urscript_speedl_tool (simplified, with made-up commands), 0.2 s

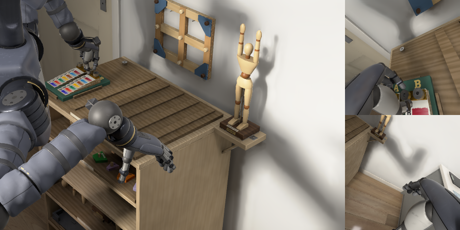R -40 852 1114, 0 100 0, 84 0 55, 96, tips 15 -12 123, 21 106 124, 4 106 125, -13 107 122, -28 104 102. L -276 1033 1988, 1 100 -1, -43 0 -90, 14, tips 16 -26 125, 16 -66 125, 7 -44 64, -9 -40 57, -22 -40 52. Base. Camera 1109, 2 53 85, 100 -4 0

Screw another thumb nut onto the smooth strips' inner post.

right: speedl(in_tool([0.000, 0.000, 0.000, 0.00, 0.00, 0.00]), a=5)
right: rq_move(0)
right: set_thumb([0.000, 0.000, 0.000])
right: set_index([0.000, 0.000, 0.000])
right: set_middle([0.000, 0.000, 0.000])
right: set_ring([0.000, 0.000, 0.000])
right: set_little([0.000, 0.000, 0.000])
left: speedl(in_tool([-0.005, 0.009, -0.001, 0.00, -0.02, -1.71]), a=5)
left: rq_move(220)
left: set_thumb([0.000, 0.000, 0.000])
left: set_index([0.001, -0.006, 0.000])
left: set_middle([0.000, 0.002, 0.007])
left: set_ring([0.000, 0.000, 0.000])
left: set_little([0.001, 0.002, 0.009])
set_base([0.000, 0.000, 0.00])
